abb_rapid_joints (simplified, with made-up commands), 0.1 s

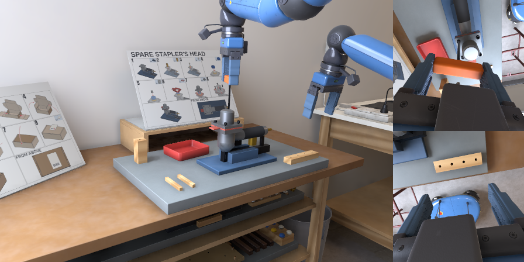R joints -7 9 103 -2 -101 8, 525 -169 203, 20 0 -98, -3 -100 0, 94. L joints -15 54 45 0 -99 -101, 693 53 296, 0 0 -100, -90 44 0, 75. Torso joints 845. Base. Camera -102 741 419, 79 -56 -27, -58 -82 2
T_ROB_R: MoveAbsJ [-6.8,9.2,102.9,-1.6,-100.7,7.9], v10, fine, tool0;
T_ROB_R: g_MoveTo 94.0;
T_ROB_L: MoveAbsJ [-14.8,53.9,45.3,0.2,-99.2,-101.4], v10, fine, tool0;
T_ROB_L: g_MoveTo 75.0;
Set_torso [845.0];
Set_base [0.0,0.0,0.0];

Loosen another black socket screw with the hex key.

T_ROB_L: MoveAbsJ [-14.9,53.8,45.4,0.0,-99.2,-126.9], v10, fine, tool0;
T_ROB_L: g_MoveTo 65.4;
